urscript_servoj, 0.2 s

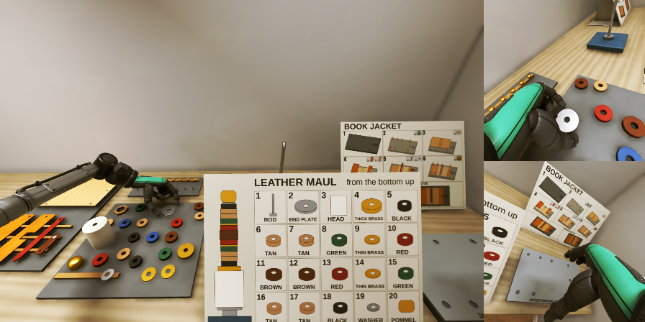R joints 89 110 -55 128 -92 78 -144, 379 -425 251, 0 0 -100, 97 -26 0, 96, tips 15 -12 123, 21 106 124, 4 106 125, -13 107 122, -28 104 102. L joints 83 47 -83 49 130 -67 -39, 607 293 26, -29 -37 -88, -80 60 1, 36, tips 15 -12 124, 15 -82 125, 7 -43 74, -10 -40 66, -21 -39 60. Torso joints 228. Base. Camera 158 6 464, 87 6 -49, 7 -100 -1
servoj([1.5454, 1.9167, -0.9514, 2.2329, -1.6097, 1.3700, -2.5120]) # right
rq_move(0) # right
set_thumb([0.015, -0.012, 0.123]) # right
set_index([0.021, 0.106, 0.124]) # right
set_middle([0.004, 0.106, 0.125]) # right
set_ring([-0.013, 0.107, 0.122]) # right
set_little([-0.028, 0.104, 0.102]) # right
servoj([1.4550, 0.8277, -1.4562, 0.8548, 2.2705, -1.1760, -0.6871]) # left
rq_move(160) # left
set_thumb([0.015, -0.012, 0.124]) # left
set_index([0.015, -0.082, 0.125]) # left
set_middle([0.007, -0.043, 0.074]) # left
set_ring([-0.010, -0.040, 0.066]) # left
set_little([-0.021, -0.039, 0.060]) # left
set_torso([0.228])
set_base([0.000, 0.000, 0.0000])

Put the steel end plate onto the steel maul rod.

servoj([1.4479, 0.8287, -1.4543, 0.8568, 2.2704, -1.1717, -0.6910]) # left
set_middle([0.006, -0.044, 0.073]) # left
set_base([0.000, 0.000, 0.0002])
